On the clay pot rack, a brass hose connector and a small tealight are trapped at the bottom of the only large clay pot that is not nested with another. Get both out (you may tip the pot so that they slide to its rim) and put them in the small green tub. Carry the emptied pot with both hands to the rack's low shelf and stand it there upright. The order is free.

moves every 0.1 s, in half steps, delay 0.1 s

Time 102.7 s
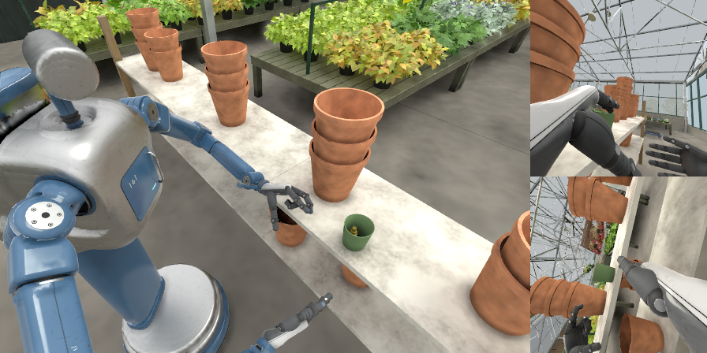C543 R519730360505471596596529504040t579647606i538700643m506718645r475706638l443675621e414676251 L523713419532539414426567503136t521516675i534351677m509351678r486443594l470445585e406703554

L588476470537496490500e520600365
L592474468539494492500
L598472467539490492500
L597468463539490492500
L593464463539490494500
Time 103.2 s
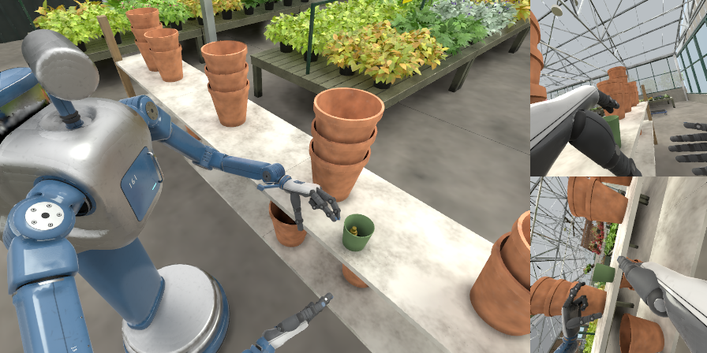C543 R519730360505471596596529504040t579647606i538700643m506718645r475706638l443675621e414676251 L548709412537563432430568524136t521516675i534351677m509351678r486443594l470445585e417720527

L585460462540488499500
L577462465540488501500
L568462466540488501500
L562462471540488501500
L553464476540488503500
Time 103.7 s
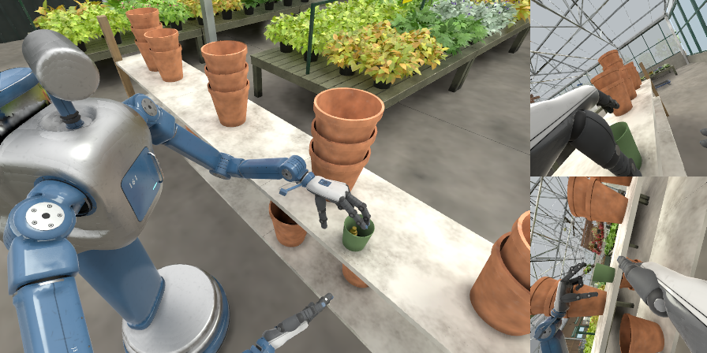C543 R519730359505471596596529504040t579647606i538700643m506718645r475706638l443675621e414676251 L569702404541582460427556540136t521516675i534351677m509351678r486443594l470445585e442717505

L544466483540488505500
L536468486539488507500
L531470494539488507500
L526474501539490509500
L519476506537490508500
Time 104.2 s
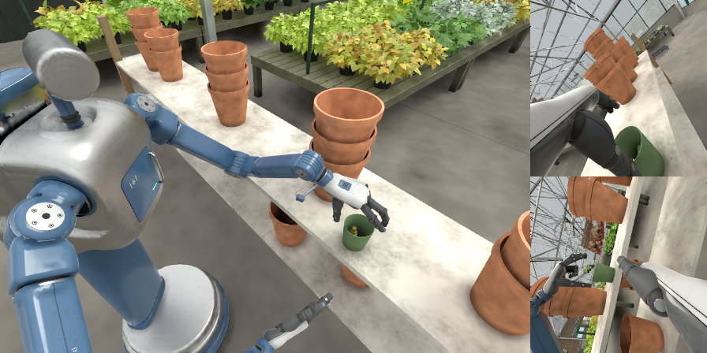C543 R519730359505471596596529504040t579647606i538700643m506718645r475706638l443675621e414676251 L580695402538592494420536549136t521516675i534351677m509351678r486443594l470445585e463704491

L513478510533490508500
L509482511525492507500
L503486510516496504500
hold
L498496504502500500500
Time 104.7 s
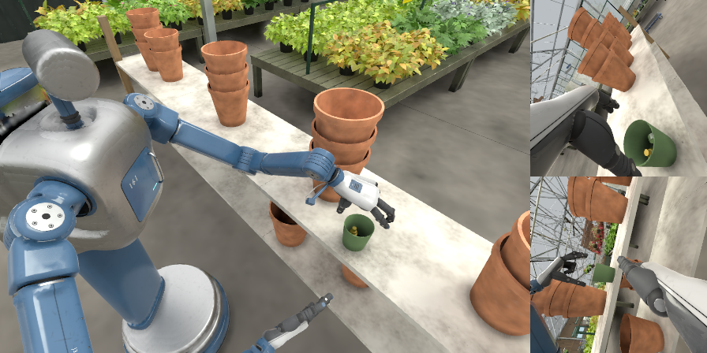C543 R519730359505471596596529504040t579647606i538700643m506718645r475706638l443675621e414675251 L582692405531593517415519550136t521516675i534351677m509351678r486443594l470445585e474692484

hold
hold
L498528502
L498558504t500498501i500504501m500502500
L498576504t500495501i500507501m500505500
